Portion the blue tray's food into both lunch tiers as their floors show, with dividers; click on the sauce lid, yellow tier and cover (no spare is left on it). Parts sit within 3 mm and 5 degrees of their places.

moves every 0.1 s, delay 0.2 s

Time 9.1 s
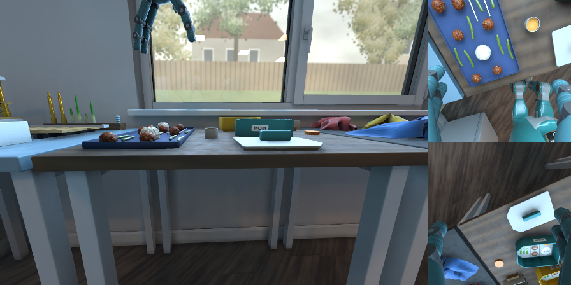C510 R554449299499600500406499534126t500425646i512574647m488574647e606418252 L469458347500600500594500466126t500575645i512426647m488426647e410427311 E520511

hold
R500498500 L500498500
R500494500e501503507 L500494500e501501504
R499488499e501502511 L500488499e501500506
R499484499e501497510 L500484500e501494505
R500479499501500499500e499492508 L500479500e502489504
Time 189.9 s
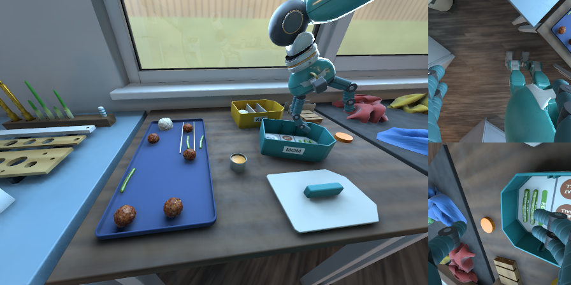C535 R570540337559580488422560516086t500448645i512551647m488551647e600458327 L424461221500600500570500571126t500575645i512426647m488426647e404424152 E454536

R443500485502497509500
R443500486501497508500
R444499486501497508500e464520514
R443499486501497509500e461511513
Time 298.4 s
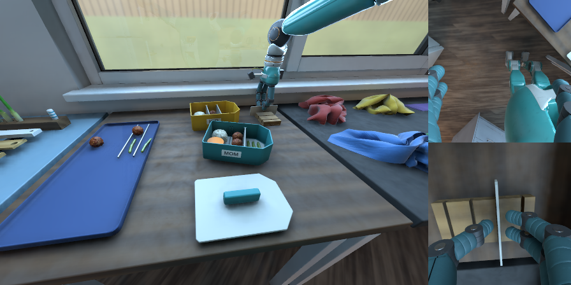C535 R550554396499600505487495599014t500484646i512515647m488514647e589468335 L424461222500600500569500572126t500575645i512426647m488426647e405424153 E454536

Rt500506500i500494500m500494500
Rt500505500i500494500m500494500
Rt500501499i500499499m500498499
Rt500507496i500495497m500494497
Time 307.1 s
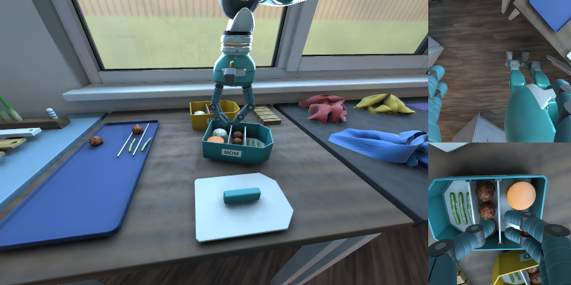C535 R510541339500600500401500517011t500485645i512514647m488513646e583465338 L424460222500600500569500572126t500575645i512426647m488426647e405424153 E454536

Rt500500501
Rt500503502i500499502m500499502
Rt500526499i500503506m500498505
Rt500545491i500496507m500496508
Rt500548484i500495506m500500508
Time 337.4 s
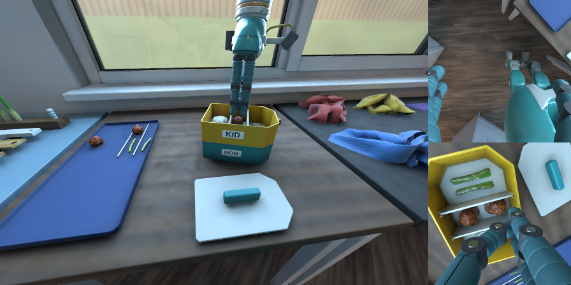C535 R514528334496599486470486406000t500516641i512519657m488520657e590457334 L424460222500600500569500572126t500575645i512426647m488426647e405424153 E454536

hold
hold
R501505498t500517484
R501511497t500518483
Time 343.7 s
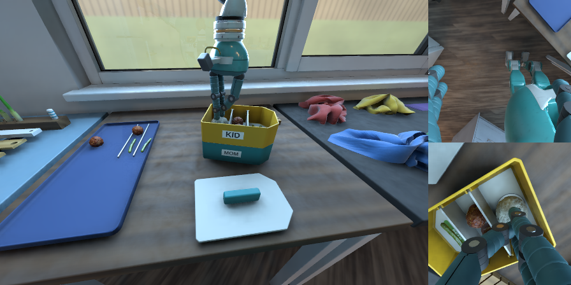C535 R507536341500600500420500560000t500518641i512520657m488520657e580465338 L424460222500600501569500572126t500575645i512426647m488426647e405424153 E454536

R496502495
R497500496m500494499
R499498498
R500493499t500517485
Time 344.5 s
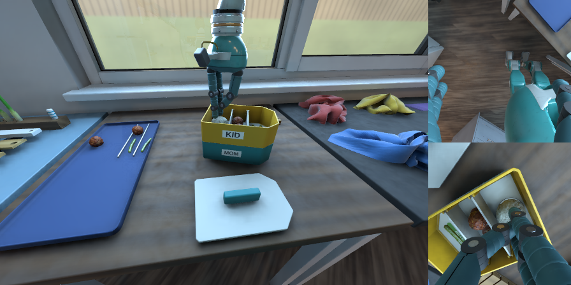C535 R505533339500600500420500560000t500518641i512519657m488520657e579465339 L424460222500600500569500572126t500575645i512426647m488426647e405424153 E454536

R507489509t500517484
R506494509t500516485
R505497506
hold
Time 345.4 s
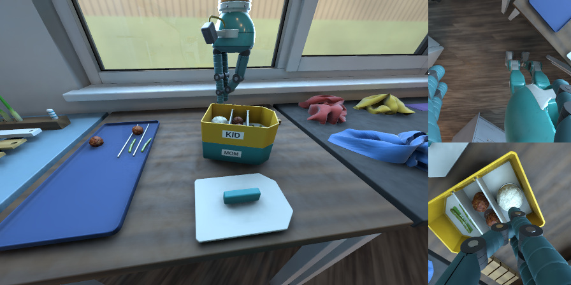C535 R509526343500600500420501560000t500517640i512519657m488519657e582460337 L424460222500600500569500572126t500575645i512426647m488426647e405424153 E454536

R509502502503527502500t500515485
R511503503504535503500t500517484m500495499
R512503503505540503500
R511503503506541502500
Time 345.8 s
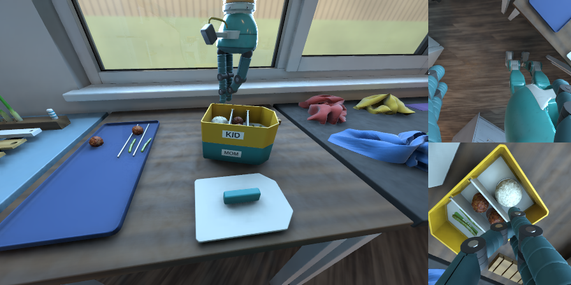C535 R511526344499600503436497577000t500517640i512519657m488519657e585459336 L424460222500600500569500572126t500575645i512426647m488426647e405424153 E454536

R509504503506539501500e503495498
R507505502505535500500
R504505501503527500500
R502505500502518499500
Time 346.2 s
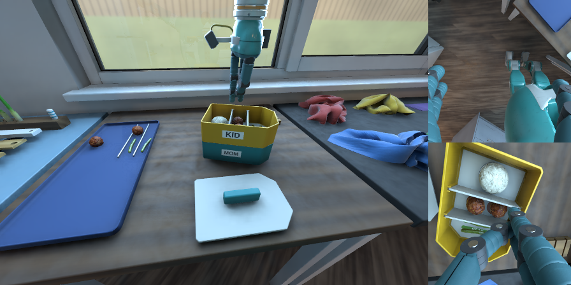C535 R515528345499599512490488599000t500517640i512519657m488519657e589457334 L424460222500600500569500572126t500575645i512426647m488426647e405424153 E454536

R501503501502509499500t500516486
R500501500t500519483
R500500499500500500500t500516486
hold
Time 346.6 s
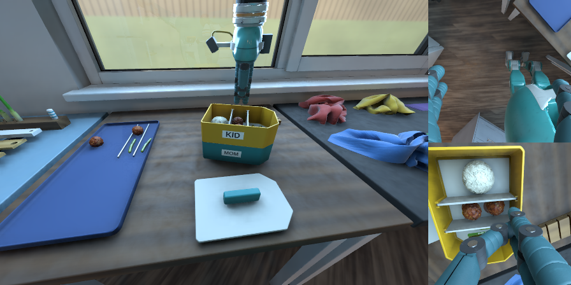C535 R517530346504599515519484597000t500517640i512519657m488519657e588458335 L424461222500600500569500572126t500575645i512426647m488426647e405424153 E454536

R500501500
R500506502
R500512503499500501500
R500515502
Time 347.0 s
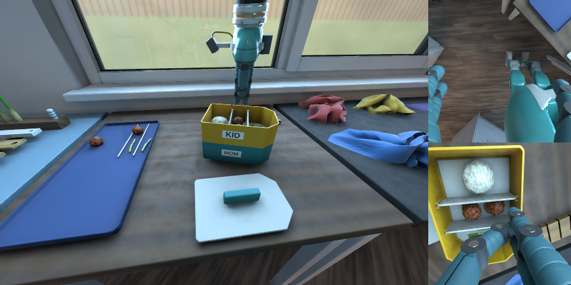C535 R517530346504599515519484597000t500517641i512519657m488519657e588458335 L424461222500600500569500572126t500575645i512426647m488426647e405424153 E454536

R499515501
R499514500t500518484
R500512500
R500510500t500517485
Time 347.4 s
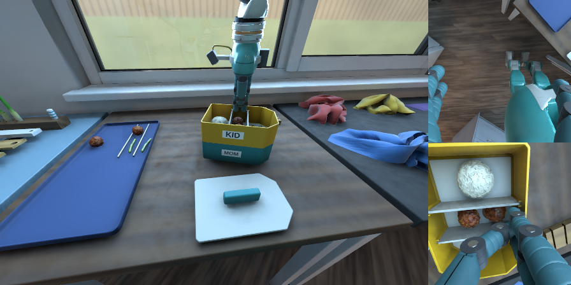C535 R516536346503599514519485597000t500517641i512519657m488519657e587461335 L424461222500600500569500572126t500575645i512426647m488426647e405424153 E454536

R500508500t500516486
R500505499
R500503498
R499502497
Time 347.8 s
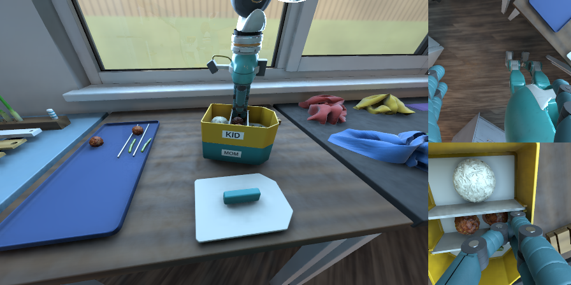C535 R516540346503599514519485597000t500517641i512519657m488519657e587463336 L424461222500600500569500572126t500575645i512426647m488426647e405424153 E454536

R499501497t500519482
R499500497t500517485
R499500496
R499500496
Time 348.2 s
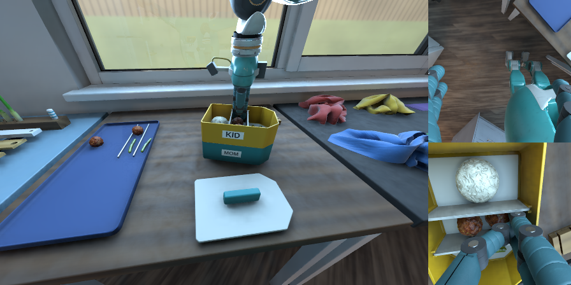C535 R516541345503599515519485597000t500518640i512519657m488519657e587464336 L424461222500600500569500572126t500575645i512426647m488426647e405424153 E454536

R500500497t500517486
R500498499
R500495501
R500491501t500517485
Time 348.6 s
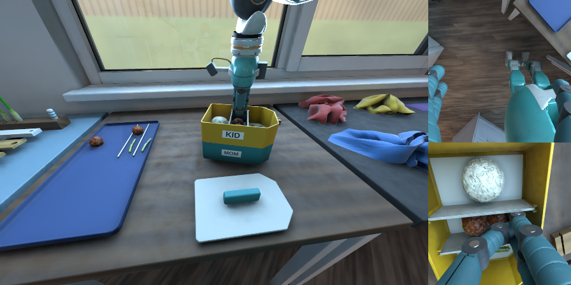C535 R516541344503599515519485597000t500518641i512519657m488519657e586464336 L424461222500600500569500572126t500575645i512426647m488426647e405424153 E454536

R500488500
R500486500
R500485500t500515486
R500482500
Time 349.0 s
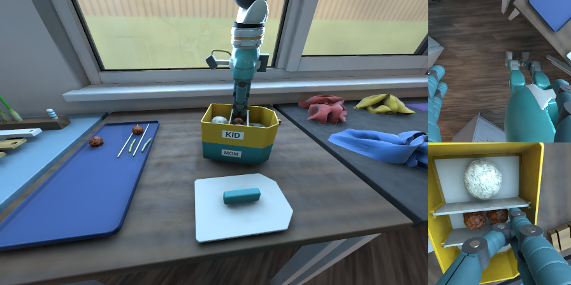C535 R516537344503599514519485597000t500518641i512519657m488519657e587462336 L424461222500600500569500572126t500575645i512426647m488426647e405424153 E454536

R500481500t500519484
R500487500t500517486
Rt500516488
Rt500514489
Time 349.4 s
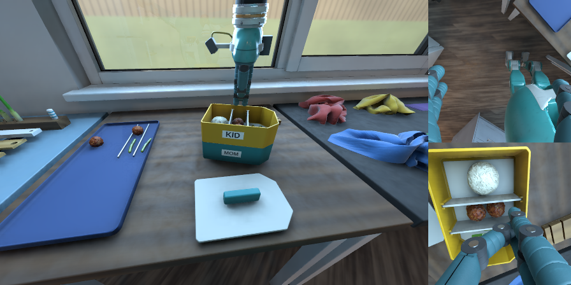C535 R516529344503599515519485597000t500518641i512519657m488519657e588459335 L424461222500600500569500572126t500575645i512426647m488426647e405424153 E454536

Rm500495499
R500500500499500500500t500515488
R500497501495500501500t500516487
R500495501492500502500t500519484
R501495501491500502500t500517486
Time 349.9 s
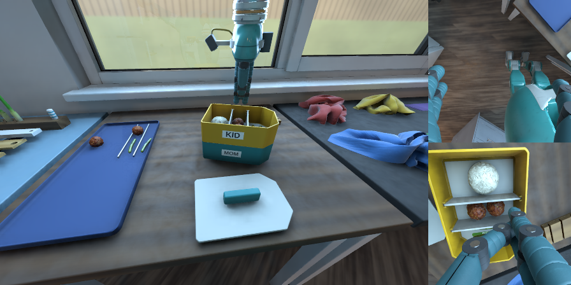C535 R516529344503599513519487597000t500518641i512519657m488519657e588458335 L424461222500600500569500572126t500575645i512426647m488426647e405424153 E454536

R501495501491500502500t500515488
Rt500516488
Rt500518486
Rt500514489
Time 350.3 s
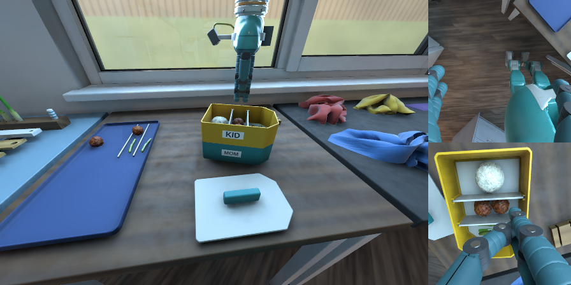C535 R516527344500600500519500598000t500518641i512520657m488520657e589457334 L424461222500600500569500572126t500575645i512426647m488426647e405424153 E454536

Rt500516487
Rt500514489i500498500m500499500
Rt500496502i500511501m500513501
Rt500462513i500540496m500543495
Rt500426512i500562485m500565483
Rt500401497i500568476m500569474
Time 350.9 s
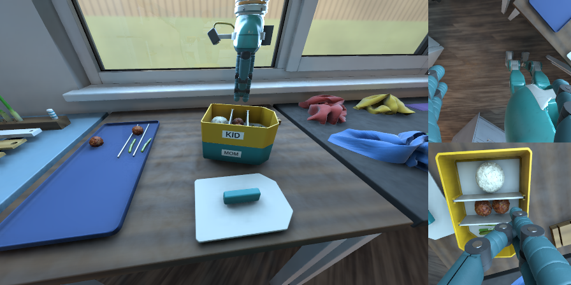C535 R516527344500600500519500598000t500520641i512522658m488522658e590456334 L424461222500600500569500572126t500575645i512426647m488426647e405424153 E454536

Rt500409475i500553473m500551472
Rt500442473
Rt500468478m500512490
Rt500487489
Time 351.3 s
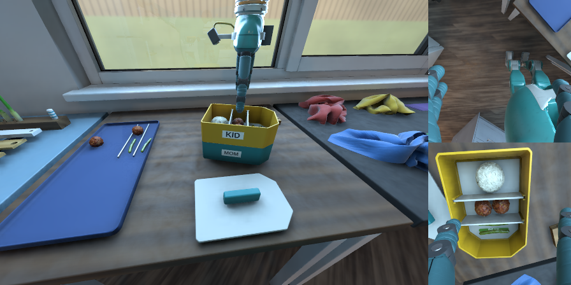C535 R516527344500600500519500598126t500426647i512587641m488591638e589456334 L424461222500600500569500572126t500575645i512426647m488426647e405424153 E454536

Rt500495494
Rt500499498
B499501498
Rt500501500 B495505487
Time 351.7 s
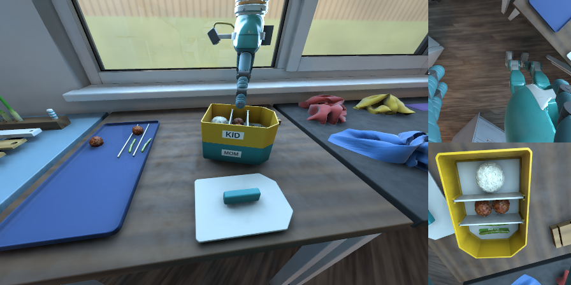C535 R516527344500600500519500598126t500396626i512602629m488603628e589456334 L424461222500600500569500572126t500575645i512426647m488426647e405424153 E454536

B487511470
Rm500499500 B481517455
R501498497500500500500t500501500i500500499 B478520449
Ri500500499 B480519454
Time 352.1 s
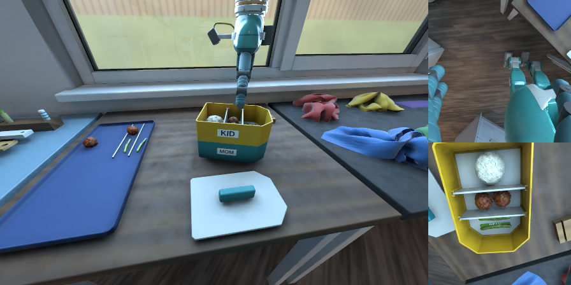C536 R520527340500600500521500598126t500397626i512603629m488603628e593457327 L426461219500600500571500571126t500575645i512426647m488426647e405424150 E454536

Ri500500499 B486513468
hold
hold
hold
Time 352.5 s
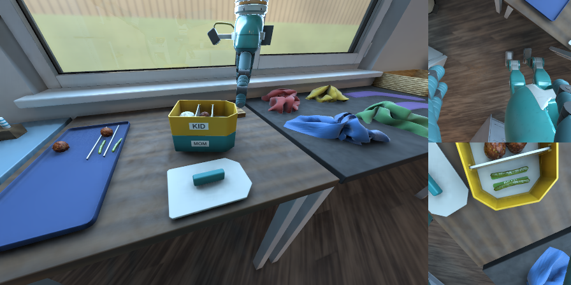C535 R518527341500600500521500598126t500398626i512599632m488602629e591457330 L425461219500600501570500571126t500575645i512426647m488426647e405424152 E454536

Ri500504496
hold
hold
hold
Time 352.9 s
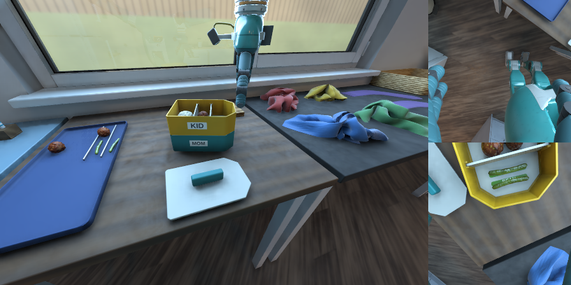C536 R517528338500600500520500598126t500398626i512598633m488602629e590458328 L424462216500600500570500572126t500575645i512426647m488426647e405425147 E454536

hold
hold
hold
R495501491500497500500t500505505i500498500m500494504
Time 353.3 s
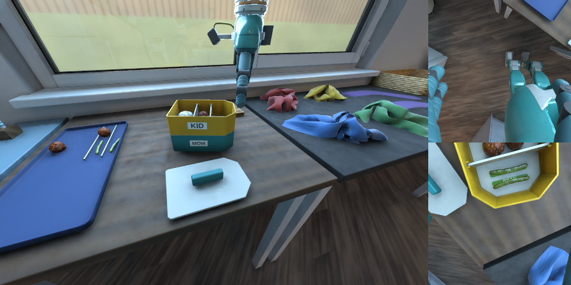C536 R517528338500600500520500598126t500398626i512598633m488601629e590458328 L424462217500600500570500572126t500575645i512426647m488426647e405425147 E454536

R491502482500493500500t500512510i500491504m500487508
R488502478500491500500t500512510m500487508
R488502478500491500500t500513510m500488508
R488503477500492500500t500512508i500497500m500489507
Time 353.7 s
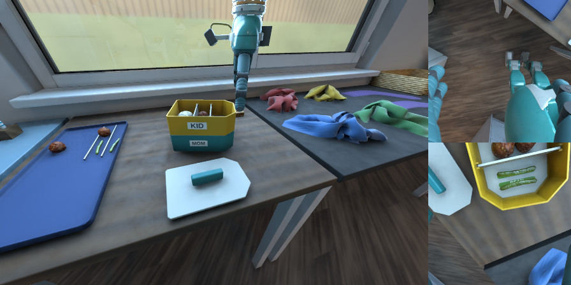C536 R515527338500600500515500599126t500402630i512595636m488597632e589458332 L425461220500600500570500572126t500575645i512426647m488426647e405424151 E454536

R488503477500492500500t500512508i500490506m500488508
R488503477500491500500t500511507i500487508m500488507
R488503477500491500500t500510505m500489505
R488503477500492500500t500509503i500489505m500488503
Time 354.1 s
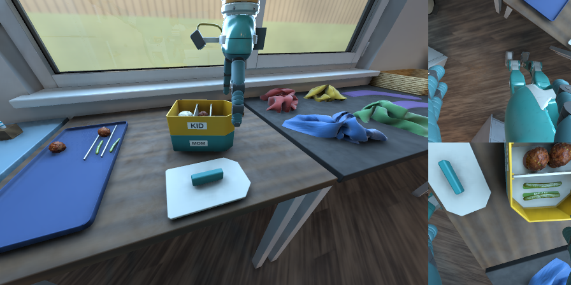C536 R510528328500600500502500600126t500417641i512587639m488582642e584462334 L425461220500600500570500572126t500575645i512426647m488426647e405424151 E454536

R488502477500492500500t500507501i500489503m500490502
R488502477500491500500i500490501m500487500
R488503478500491500500t500503500i500487501m500489500
R488504478500491500500t500506500i500488500m500489500
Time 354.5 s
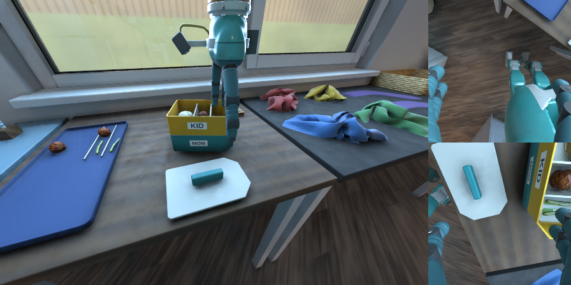C536 R504531315500600500489500599125t500429646i512572646m488568647e576467334 L424462217500600500570500572126t500575645i512426647m488426647e405425148 E454536

R488506478500492500500t500510500i500489500m500489500
R491513483500493500500t500509500i500489500m500489500
R494519487500494500500t500508500i500489500m500489500
R496523493499496500500t500508500i500489500m500489500
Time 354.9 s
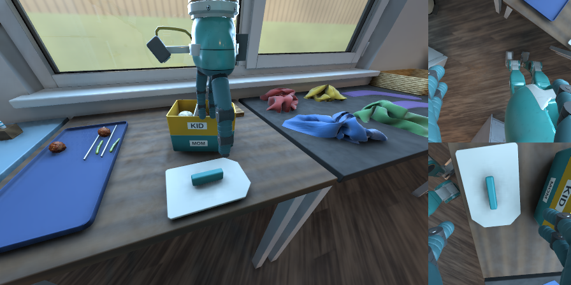C536 R498532305500600500476499597104t500436646i512558647m488555647e567473335 L424462217500600500570500572126t500575645i512426647m488426647e405425148 E454536

R499525498t500508500i500489500m500488500e498511499
R500524501500500500500t500509499i500488500m500488500
R500521500t500509500i500488500m500488500
R500512500t500510500i500488500m500488500
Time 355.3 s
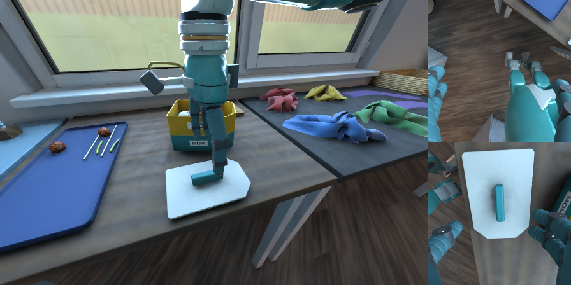C536 R497541304500600500471500596081t500446646i512545647m488542647e564478338 L425461220500600500570500572126t500575645i512426647m488426647e405424151 E454536

Rt500510500i500488500m500488500
R500500500t500509500i500488500m500494500
Rt500511500i500494500m500495500
Rt500512500i500495500
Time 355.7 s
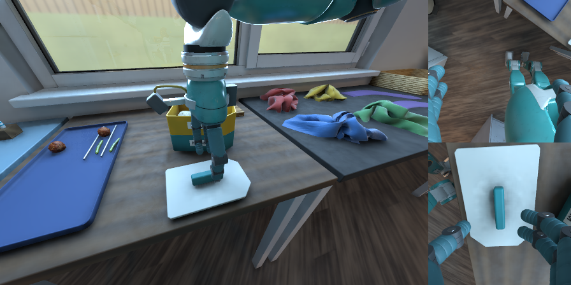C536 R497547301500600500471500596056t500457646i512532647m488528647e563482335 L424462217500600501570500572126t500575645i512426647m488426647e405425148 E454536

Rt500512500
Rt500502499i500496499m500497499
Rt500508498i500492498m500493498
R500502500t500503499i500498499m500498499
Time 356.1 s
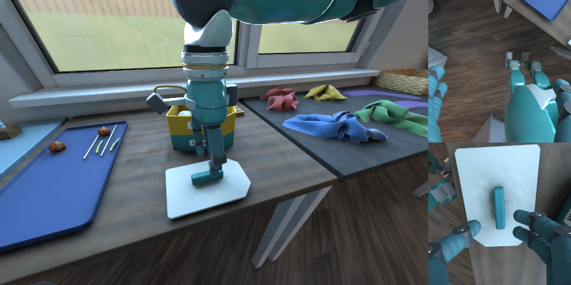C536 R497547301500600500471500596037t500470646i512524647m488524647e563482335 L424462217500600500570500572126t500575645i512426647m488426647e405425148 E454536

R498511499t500512497i500493498m500493498
R496521499t500502501i500504501m500503501
R497525499t500500501
R499523500
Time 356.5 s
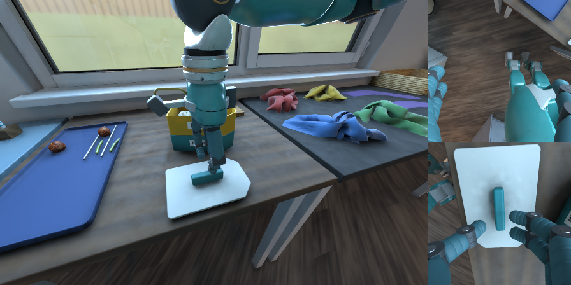C536 R497548304500600500471500596026t500476644i512519645m488519645e563482337 L425461220500600500570500572126t500575645i512426647m488426647e405424151 E454536

R500517500
R500511500500500501500
Rm500501500
hold
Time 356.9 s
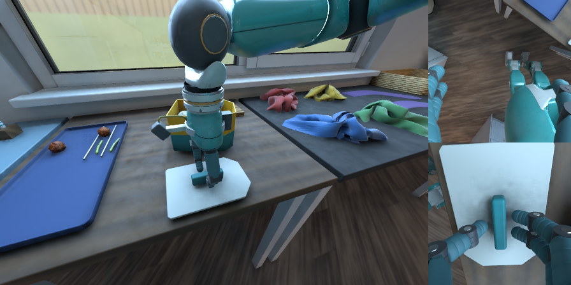C536 R496559301500600500471500596029t500476645i512523646m488522646e562489333 L424462217500600500570500572126t500575645i512426647m488426647e405425148 E454536

Rt500501500i500499500m500499500
R500500500t500505500i500495500m500495500
hold
Rt500505500i500495500m500495500
Rt500505500i500495500m500495500
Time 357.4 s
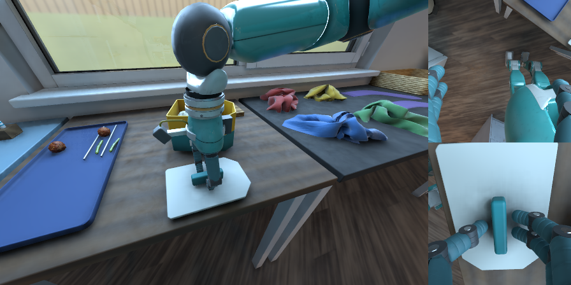C536 R496559304499600500471500596027t500477645i512522646m488521647e563488336 L425461220500600500570500572126t500575645i512426647m488426647e405424151 E454536

Rt500505500i500495500m500495500
Rt500505500i500495500m500495500
Rt500505500i500495500m500495500
Rt500505498i500496498m500496498
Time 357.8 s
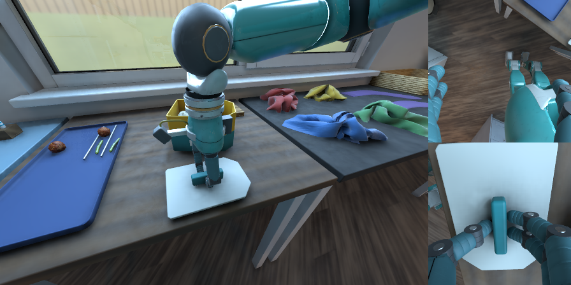C536 R496559304499600500471500596015t500484645i512516647m488516647e563488336 L425461220500600500570500572126t500575645i512426647m488426647e405424151 E454536

Rt500515493i500489495m500488495
Rt500524487i500482491m500482491
R499498500t500525486i500481491m500480491
R499495500i500480492m500480491
R500490500
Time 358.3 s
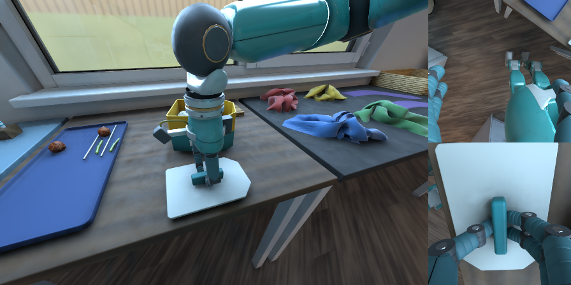C536 R496560301500600500471500596010t500486645i512514646m488514646e562489333 L424462217500600500570500572126t500575645i512426647m488426647e405425148 E454536

R500484500
R500485500i500480491
hold
R500498500
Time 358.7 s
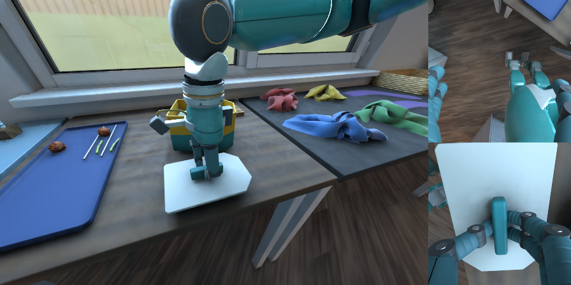C536 R495555301499600500471500596010t500487645i512514646m488514646e562487334 L424462217500600500570500572126t500575645i512426647m488426647e405425148 E454536

hold
hold
R500492500
R500479500
R500467500
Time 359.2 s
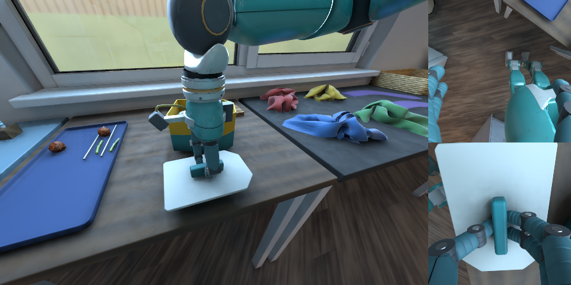C536 R496554301500600500471500596010t500487645i512514646m488514646e562486334 L424462217500600500570500572126t500575645i512426647m488426647e405425148 E454536

R501461500
R500459501500501499500e499474504
R500458504
R498468519500504500500
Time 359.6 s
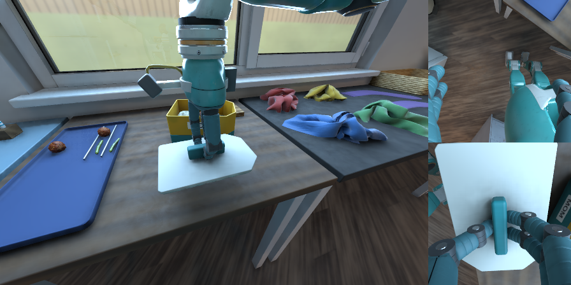C536 R496539301499600500471500596010t500487645i512514646m488514646e562479335 L424462217500600500570500572126t500575645i512426647m488426647e405425148 E454536

R496485540500509500500
R495495555500512500500
R494499560500512500500
R494500559500511500500
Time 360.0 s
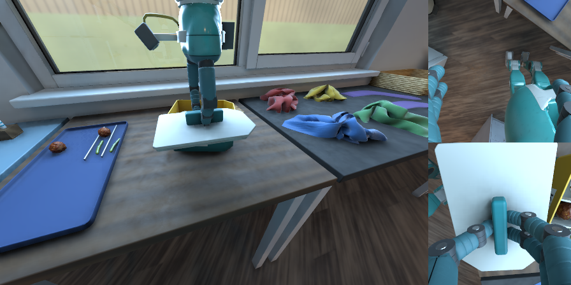C535 R495528316500600500480500598010t500487645i512514646m488514646e566470339 L425461220500600500570500572126t500575645i512426647m488426647e405424151 E454536

R494500557500511500500
R495501549501510500500
R497502536501507500500
R498503521501504500500
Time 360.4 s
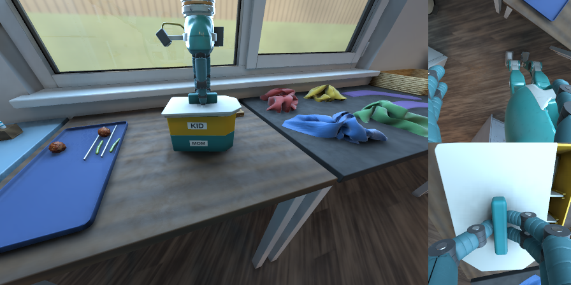C536 R492529338500600499497501600010t500487645i512514646m488514646e567470335 L424462217500600500570500572126t500575645i512426647m488426647e405425147 E454536

R499501508
hold
hold
R500501500
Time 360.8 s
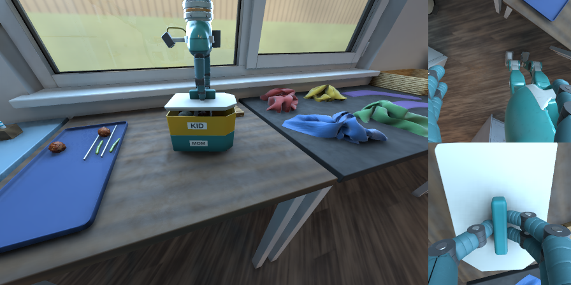C536 R492529346500600499502501600010t500487645i512514646m488514646e565470336 L424462217500600500570500572126t500575645i512426647m488426647e405425147 E454536

R500504499502500501500
R500506497503500502500
R500505498
R500504499
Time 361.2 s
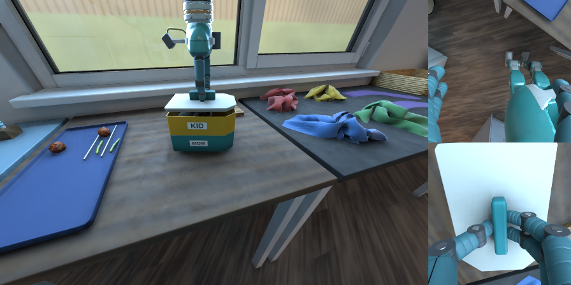C536 R492531346499600502502498600010t500487645i512514646m488514646e566470336 L424462217500600500570500572126t500575645i512426647m488426647e405425147 E454536

R500504500
R500503500
R500502500
R500502500
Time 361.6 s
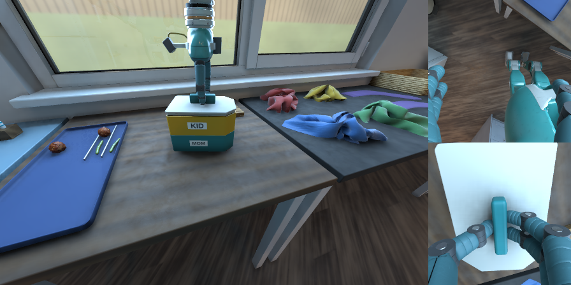C536 R492532345498600503502498600010t500487645i512514646m488514646e567471335 L424462217500600500570500572126t500575645i512426647m488426647e405425147 E454536

R500502500
R500502500
R500503500
hold
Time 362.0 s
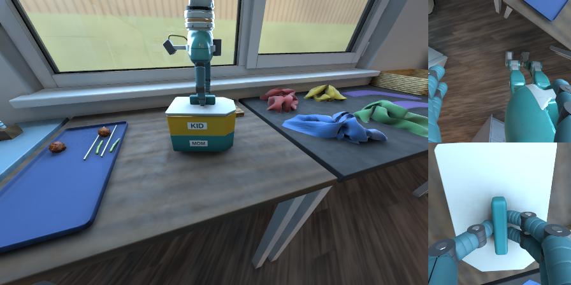C536 R492533345498600503502497600010t500487645i512514646m488514646e567472335 L424462217500600500570500572126t500575645i512426647m488426647e405425147 E454536

R500501499
hold
hold
hold
